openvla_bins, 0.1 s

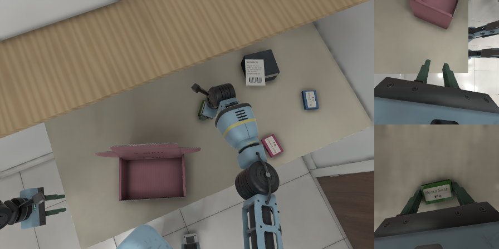R 74 -65 1102, -21 17 96, 30 -93 23, 76. L -418 262 884, 45 13 88, 19 95 -24, 32. Base. Camera 1069, 1 -24 -97

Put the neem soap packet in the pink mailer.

128 128 128 128 128 128 172 128 128 128 128 128 128 74 128 128 128
